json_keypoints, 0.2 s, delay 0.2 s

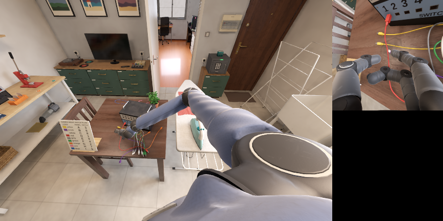R 881 -52 828, 68 14 -72, -44 -70 -56, 2, tips 0 -29 169, 15 17 178, -15 -25 119. Base. Camera 128 -51 1730, 61 -39 -69, -54 -84 0
{"arm": {"points": [799.0, -68.8, 914.3, 885.8, -43.9, 834.5, 876.0, -59.4, 822.0], "thumb": [0.0, -28.9, 168.9], "index": [15.2, 16.8, 178.1], "middle": [-15.2, -25.3, 119.2]}, "base": [0.0, 0.0, 0.000]}

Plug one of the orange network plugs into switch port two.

{"arm": {"points": [795.3, -49.6, 895.8, 887.4, -43.9, 818.3, 880.9, -64.3, 812.2], "thumb": [0.0, -29.7, 168.7], "index": [15.2, 16.8, 178.5], "middle": [-15.2, -25.3, 119.0]}, "base": [0.0, -0.1, 0.000]}
